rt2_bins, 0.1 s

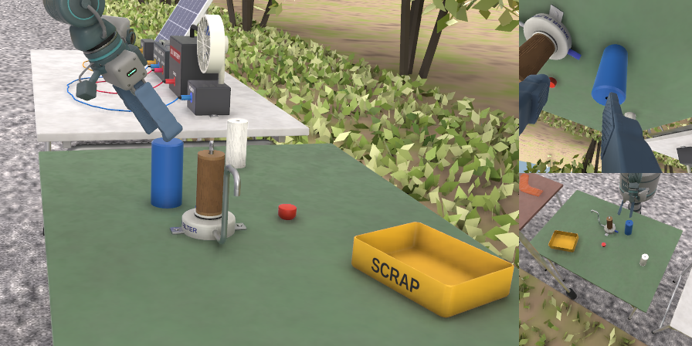R 452 230 952, 49 27 -83, -48 88 1, 66. Camera 477 -971 1250, 13 94 -30, 99 -12 6

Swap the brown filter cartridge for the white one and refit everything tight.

0 138 113 129 130 126 119 68
